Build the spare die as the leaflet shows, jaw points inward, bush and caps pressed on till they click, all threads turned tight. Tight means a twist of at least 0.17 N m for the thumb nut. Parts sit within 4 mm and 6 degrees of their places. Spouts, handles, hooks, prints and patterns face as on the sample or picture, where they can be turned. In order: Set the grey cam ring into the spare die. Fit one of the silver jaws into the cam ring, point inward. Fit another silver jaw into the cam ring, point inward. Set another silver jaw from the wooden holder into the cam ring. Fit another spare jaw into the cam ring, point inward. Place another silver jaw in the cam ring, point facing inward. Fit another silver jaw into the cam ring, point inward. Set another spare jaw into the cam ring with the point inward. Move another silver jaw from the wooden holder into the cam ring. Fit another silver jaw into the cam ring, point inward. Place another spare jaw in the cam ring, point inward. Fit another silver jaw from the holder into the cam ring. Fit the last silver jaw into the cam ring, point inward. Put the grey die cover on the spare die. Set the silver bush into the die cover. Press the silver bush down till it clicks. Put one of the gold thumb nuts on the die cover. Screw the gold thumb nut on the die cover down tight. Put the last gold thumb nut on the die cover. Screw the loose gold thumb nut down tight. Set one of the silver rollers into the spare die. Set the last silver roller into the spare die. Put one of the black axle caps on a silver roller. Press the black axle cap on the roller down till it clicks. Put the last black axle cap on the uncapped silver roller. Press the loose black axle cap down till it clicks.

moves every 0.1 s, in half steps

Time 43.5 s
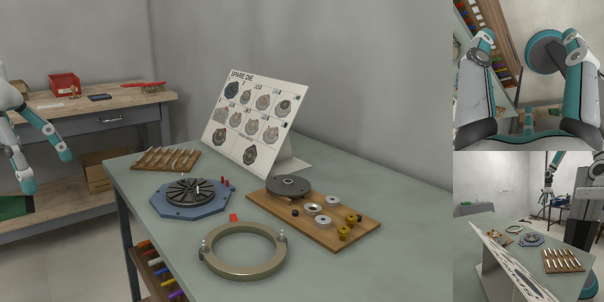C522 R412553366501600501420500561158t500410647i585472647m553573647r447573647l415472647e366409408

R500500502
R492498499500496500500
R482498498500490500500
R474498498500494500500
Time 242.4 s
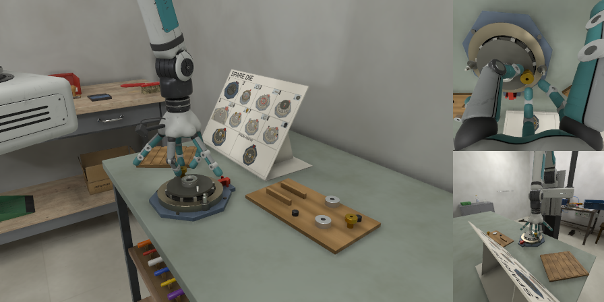C522 R467591449500600500532500595038t500472647i613463629m516522647r484522647l389464631e445434417

R495500488t500501500
Rt500501500
hold
hold
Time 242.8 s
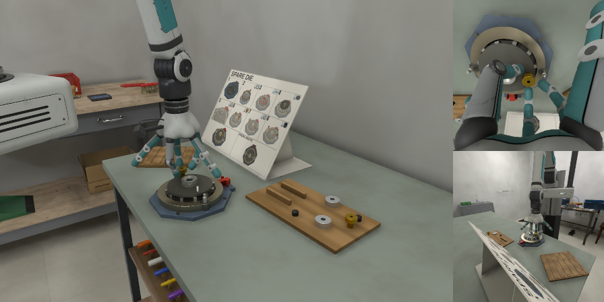C522 R467591449500600500532500595038t500473647i613463629m516522647r484522647l389464631e445434417

R503498506
R503496512
R492498521
R481498531
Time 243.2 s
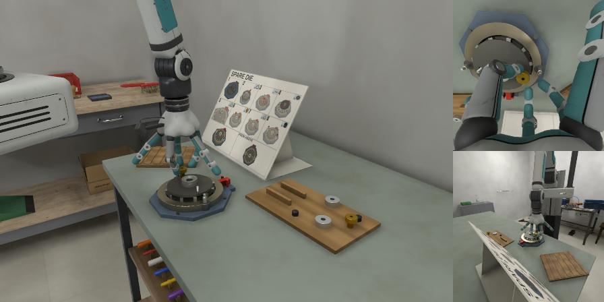C522 R466591452500600499533500595039t500471647i613463629m516522647r484522647l389464631e444435418

R489498537
R505498541
R528498530t500503499
R543498514t500504498
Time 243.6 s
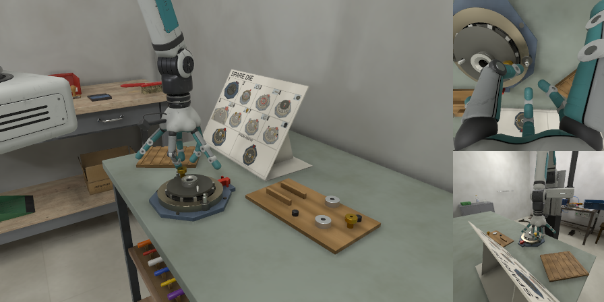C522 R467591460500600499533501594038t500472647i613463629m516522647r484522647l389464631e443437421

R545500488
R547498468
R518498455
R490498457t500498501
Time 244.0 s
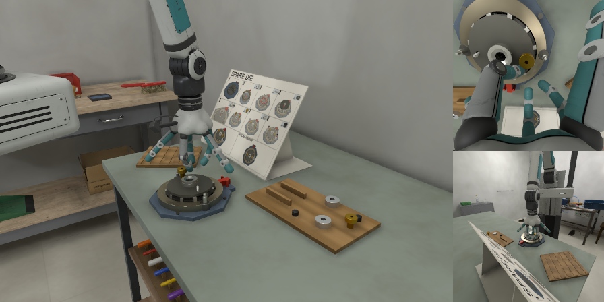C522 R474591453500600500533500594037t500475646i613463629m516522647r484522647l389464631e447437418

R468498469t500498501
R461500481
R467502483t500497501
R475502484t500497501
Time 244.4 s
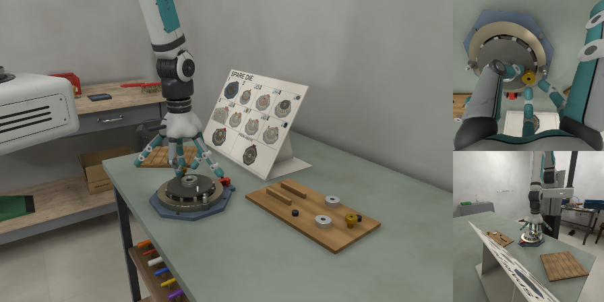C522 R468591449500600500532500595038t500473646i613463629m516522647r484522647l389464631e445435417

R491500491
Rt500500501
Rt500501500
Rt500501500
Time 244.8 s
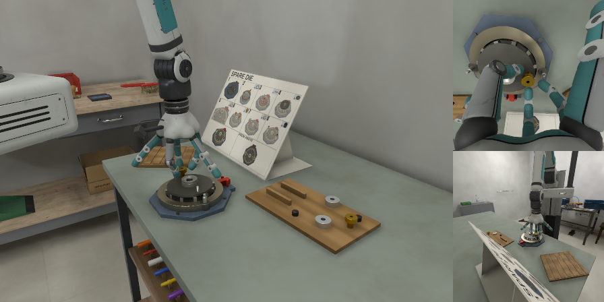C522 R467591449500600500532500595038t500473647i613463629m516522647r484522647l389464631e445434417

Rt500503500m499499500r501498500
Rt500506500m497496500r503495500
Rt500509500m495493500r505493500
Rt500510500m494491500r507491500
Rt500506500r504495500
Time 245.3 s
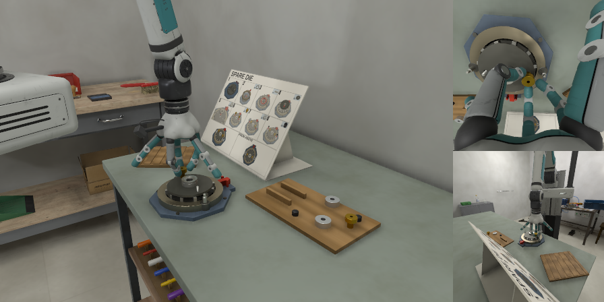C522 R467591449500600500532500595023t500481647i613463629m512516647r488516647l389464631e445434417

Rt500501499r504495499
Rt500508495i499500501m496495496r504495496l499500499
Rt500519488i495502504m490487490r509487490l501501501
Rt500528481i494502505m486481484r514481484l504501504
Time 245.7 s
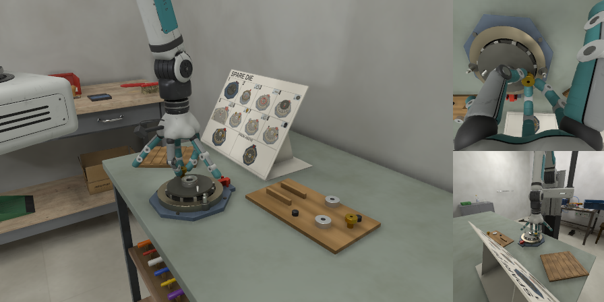C522 R467591449500600500532500595019t500483646i610464631m511514647r490514646l390465632e445434417

Rt500530478i494502505m484478482r516478482l506502505
R500496498500504500500i494502505l507502505
R500496498500524500500i494502505l506502505
R500496498502550500500t500529479i494502504l506502504
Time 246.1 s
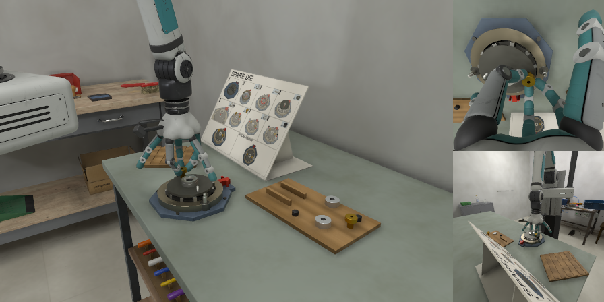C522 R467591449500600500544500590018t500483646i603466637m512513646r492514646l397467638e445435417

R500496498502574500500i494502504m482479482r513477483l506502504
R500496500500588500500i494502504l504501503
R500496500500580500500i493502504m480480481r508475483l505501503
R500496498500562498500i493502504m479483482r506473483l503501502
